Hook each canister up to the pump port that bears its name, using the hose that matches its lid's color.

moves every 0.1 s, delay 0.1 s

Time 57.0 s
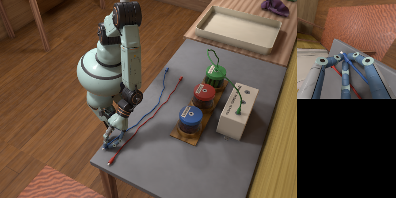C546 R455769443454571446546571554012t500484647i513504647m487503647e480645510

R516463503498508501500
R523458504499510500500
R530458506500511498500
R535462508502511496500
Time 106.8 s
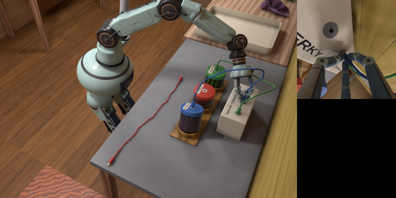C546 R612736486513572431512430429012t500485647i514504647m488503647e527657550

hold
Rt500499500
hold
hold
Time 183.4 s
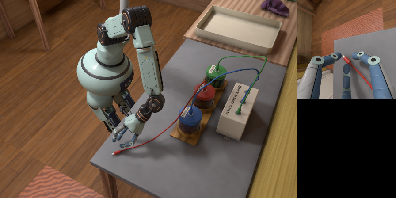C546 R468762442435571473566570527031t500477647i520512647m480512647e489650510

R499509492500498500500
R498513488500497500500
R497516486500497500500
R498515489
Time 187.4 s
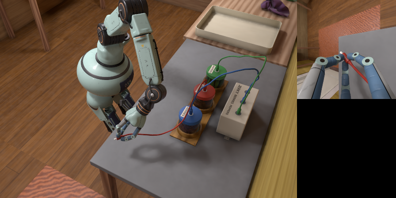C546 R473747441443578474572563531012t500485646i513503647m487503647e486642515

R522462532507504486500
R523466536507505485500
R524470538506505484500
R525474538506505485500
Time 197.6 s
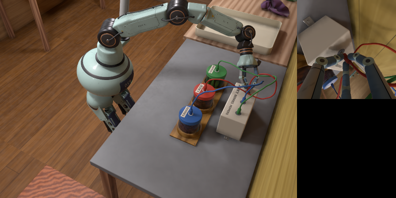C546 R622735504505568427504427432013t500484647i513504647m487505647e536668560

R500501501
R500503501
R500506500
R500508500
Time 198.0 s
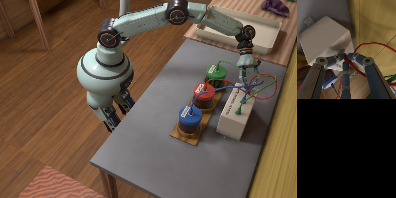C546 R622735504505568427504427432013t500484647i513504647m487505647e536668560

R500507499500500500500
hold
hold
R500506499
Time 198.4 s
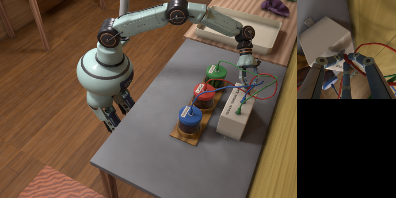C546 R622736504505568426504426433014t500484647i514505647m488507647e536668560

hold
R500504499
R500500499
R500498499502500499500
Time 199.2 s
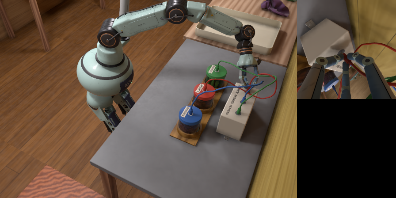C546 R622735504508571430501430429013t500484647i513503647m487505647e535666559

R500506500
R500506500
R500505500
hold
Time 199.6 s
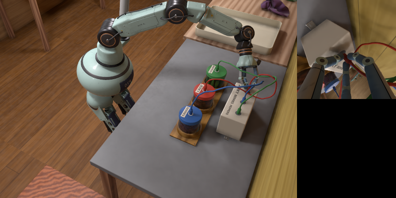C546 R622736504508571430501430429013t500484647i513503647m488505647e535666559

hold
R500503499508500501500
R500502498516500502500
R500503497520500503500
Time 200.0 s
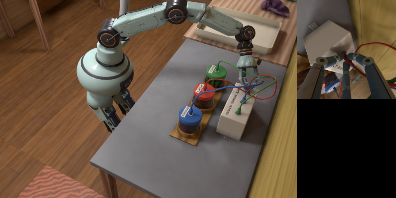C546 R622736504507578438501438422013t500484647i513504647m488506647e534666557

R500504498520500503500
R500504499520500503500
R500505499518500502500
R500506499512500501500
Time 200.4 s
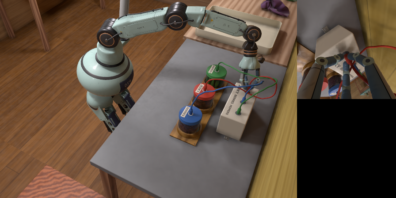C546 R622736504505591459503459409013t500484647i513504647m488506647e535670552

hold
hold
R500505499
hold
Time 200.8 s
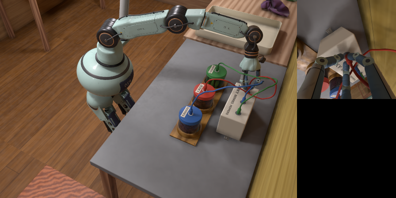C546 R622736505505594465503465406013t500484647i513504647m488506646e536673549

hold
R499501497505499498500t500496500i502506499m496504500
R499497494509498495500t500495500i506509499m492506500
R498493492512498492500i507509499m492506500
R498489492514498489500i506506500m494505500
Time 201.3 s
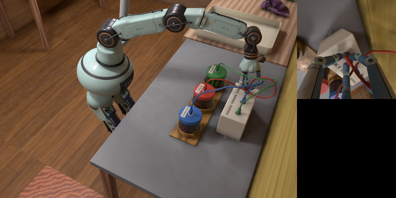C546 R622736504510596473503472404023t500480647i516510646m483509646e534670547

R498490493513498490500i501501501
R499493494510498493500i499498501
R500497496506498496500
hold
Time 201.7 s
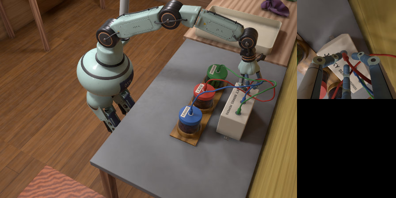C546 R622732501524597489502488401029t500479647i519511647m479513646e527662541

Rm501500500
Rm502499501
Rt500506500i495497500m503498501
R499501499m504497500
R499501498t500506500i495497500m505497500
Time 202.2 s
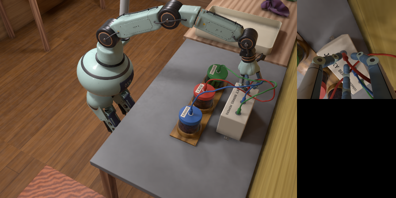C546 R622732501524597489502488401026t500480647i518510647m480512647e527662541

Rt500506500i495497500m505497500
Rt500506500i495497500m505497500
Rt500500499i495497499m506497499
Ri499499499m506497499
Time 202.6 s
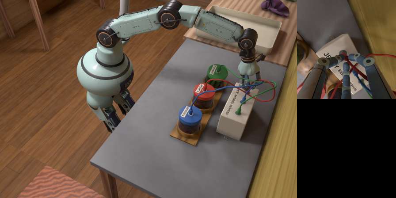C546 R622732501524597489503488401012t500487647i512507647m486508647e527662541

Rm505497500
Rt500501500i499499499m501500500
Rt500507498i491495496m506497496
R500501500
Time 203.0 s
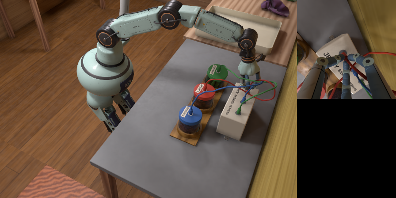C546 R622732501524597489503488401009t500486647i511506647m490505647e527662541

Rm506497496
Ri492496496
Rt500506497i491495495m507496496
Ri490495495m508496496
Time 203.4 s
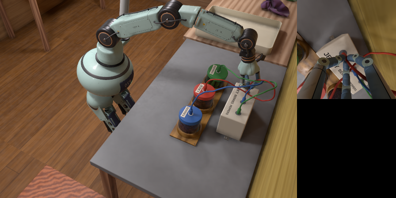C546 R622732501524597489503488401006t500488646i509505646m491505646e527662541

Rt500507496i489494494m509495495
Rt500507496i489494493m510495494
Rt500508497i488493493m512494494
Rt500508496i487493492m513494493
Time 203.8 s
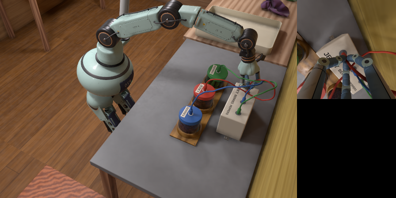C546 R621732501524597489503488401004t500490645i509505646m491504646e527662541

Rt500509495i486492491m514493492
Rt500510495i484491490m515493491
R501501502m516492490
R502502504t500511494i483490488m517491489
R502505503t500512494i482490488
R502510502t500512493i481489487m519490488
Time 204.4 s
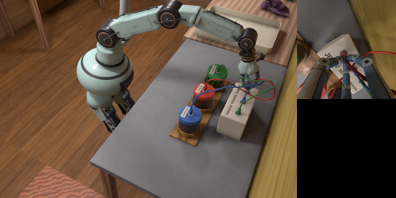C546 R622732502524597489502488401003t500491645i509504646m491505646e527662541

R503513501t500513493i480489486m519489487
R504515500t500514492i479488485m520488486
R504517500i478488484m521488485
R503516500t500515491i477487483m522487485
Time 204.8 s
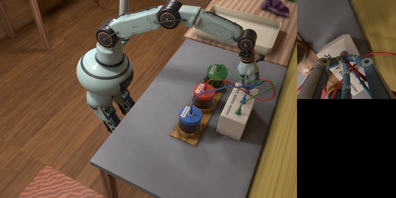C546 R622734502524596489502488401003t500491645i509504646m491505645e528663541

R502510500t500516491i476487482m523487484
R502504500t500516490i475486481m524486483
R502503500t500517490i474486480m524486482
Rt500518489i473485479m526485481
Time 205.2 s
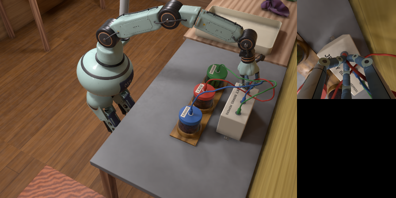C546 R622734502523597489503488401003t500491645i509504646m491505645e528663542

Ri473485478m526485479
Rt500519488i472484477m527484479
R501503500
Rt500511492i481489485m519489486
Rt500495499i499500496m501499497
Rt500484502i512508500m488507501
Rt500483503i514509501m486508502
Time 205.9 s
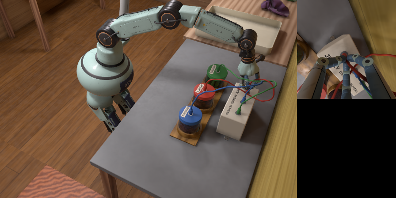C546 R622734502523597489503488401006t500489644i510505645m491505644e528663541

R501501500i514509502m484509503
Ri506504501m489507502
Rt500499500m493505501
Ri499500500
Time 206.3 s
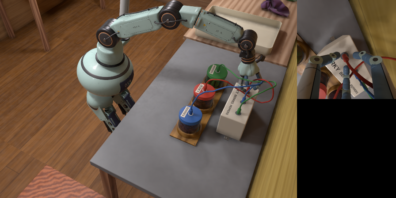C546 R622734502524597489503488401039t500473647i523514646m474515647e528663541

Rm499501500
Rm501500500
Rm502499500
R500499500m503498500
R500498500m503498500
R500496500m503498499
R499496501
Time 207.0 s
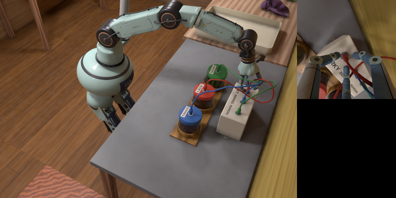C546 R622734502524597489503488401038t500474647i522513646m475514647e528663541

R499496503m502499500
R499497506
R500497510
R500496515m501500500
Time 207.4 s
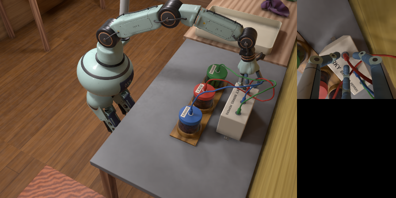C546 R622732504524597489503488401036t500474647i522513646m477513647e527661542

R501496518
R502495521
R504493522
R504494518
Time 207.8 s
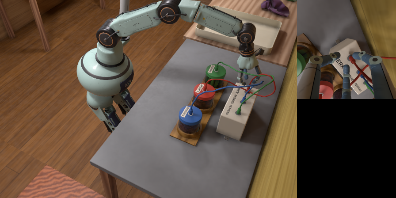C546 R622730511524597489502488401036t500474647i522513646m478513647e526658546

R503496512
R502498506
Rm499500500
hold
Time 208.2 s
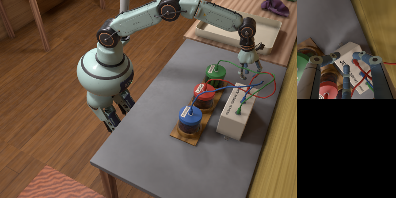C546 R624728517524597490503489401036t500474647i522513646m478513647e527657549

hold
R502498508t500488500i511506500m490506500
R504496517t500483500i515508500m485509500
R506491529
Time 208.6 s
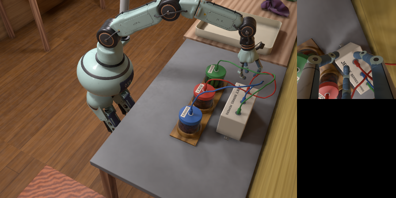C546 R624728519524597490503489401048t500467647i527516647m473516647e527657549

R508487540
R509482545
R508479545
R505476544
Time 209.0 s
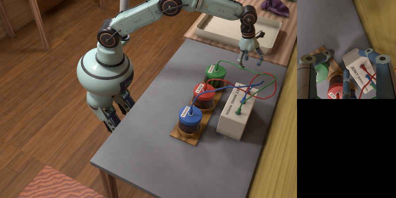C546 R628720539524597489503488401070t500457647i537521646m463522647e528654559

R501474542
R497471540
R494470538
R492474532
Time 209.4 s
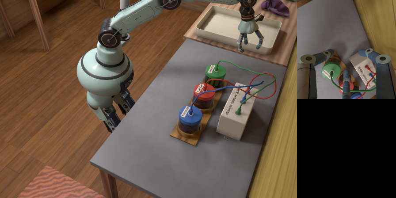C546 R627708557524597489503488401070t500457647i537521646m462522647e526650567

R493478525
R495486515
R498492508
R499498504
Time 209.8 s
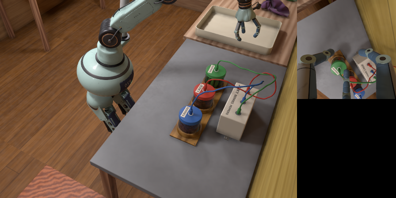C546 R625701564524597489503488401070t500457647i537521646m462522647e524647570

R500500501
hold
hold
hold
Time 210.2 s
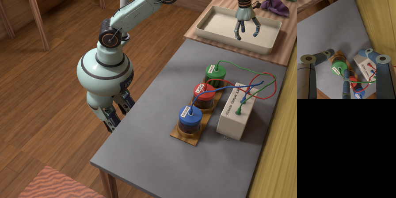C546 R625701565523597490503489401070t500457647i537521646m462522647e524647570

hold
hold
hold
hold
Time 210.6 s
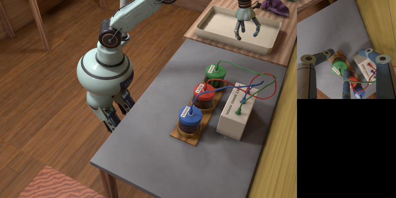C546 R625701565523597490503489401070t500457647i537521646m462522647e524647570

done
